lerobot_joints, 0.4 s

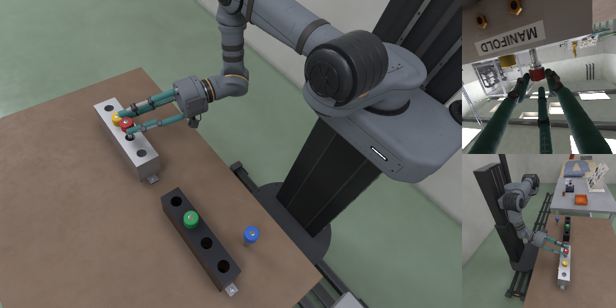R joints 8 83 83 112 -46 -102 -14, 496 -346 149, 97 -20 -14, 11 85 -51, 39. Torso joints 845. Base. Camera 646 152 726, -43 -39 -82, -78 61 12
{"j1.pos": 8.3, "j2.pos": 83.0, "j3.pos": 82.7, "j4.pos": 112.1, "j5.pos": -45.9, "j6.pos": -102.4, "j7.pos": -13.6, "grip.pos": 31, "t1.pos": 844.8, "forward.pos": 0.0, "left.pos": 0.0, "turn_left.pos": 0.0}

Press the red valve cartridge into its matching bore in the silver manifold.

{"j1.pos": 9.8, "j2.pos": 81.3, "j3.pos": 89.3, "j4.pos": 106.0, "j5.pos": -45.6, "j6.pos": -102.5, "j7.pos": -13.9, "grip.pos": 15, "t1.pos": 844.9, "forward.pos": 0.0, "left.pos": 0.2, "turn_left.pos": 0.0}
